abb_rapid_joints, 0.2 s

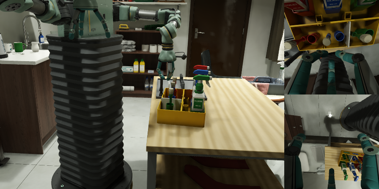R joints 112 71 -82 125 -120 140 95, 339 -345 438, 0 0 -100, 0 100 0, 142, tips 0 -82 147, 71 41 147, -71 41 147. L joints 87 29 -103 104 -124 90 4, 477 113 186, 2 0 -100, 70 -71 2, 22, tips 0 20 146, 16 -10 147, -16 -9 147. Torso joints 490. Base. Camera 1038 -1097 525, -48 82 -31, 86 51 1
T_ROB_R: MoveAbsJ [111.9,70.6,-81.6,125.2,-120.2,139.8,95.3], vmax, fine, tool0;
T_ROB_R: g_MoveTo 142.1;
T_ROB_R: Set_thumb [0.0,-81.8,146.7];
T_ROB_R: Set_index [70.7,40.8,146.7];
T_ROB_R: Set_middle [-70.7,40.8,146.7];
T_ROB_L: MoveAbsJ [87.4,29.1,-103.5,104.2,-124.2,90.4,4.4], vmax, fine, tool0;
T_ROB_L: g_MoveTo 22.3;
T_ROB_L: Set_thumb [0.0,20.0,146.2];
T_ROB_L: Set_index [16.0,-9.7,146.6];
T_ROB_L: Set_middle [-16.1,-9.4,146.5];
Set_torso [489.6];
Set_base [0.0,0.0,0.0];

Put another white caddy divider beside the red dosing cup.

T_ROB_R: MoveAbsJ [111.9,70.7,-81.7,125.1,-120.3,139.8,95.1], vmax, fine, tool0;
T_ROB_L: MoveAbsJ [85.4,40.3,-100.9,111.4,-126.3,93.3,23.4], vmax, fine, tool0;
T_ROB_L: g_MoveTo 22.5;
T_ROB_L: Set_thumb [0.0,19.8,146.1];
T_ROB_L: Set_index [16.3,-9.7,146.5];
T_ROB_L: Set_middle [-16.4,-9.4,146.5];
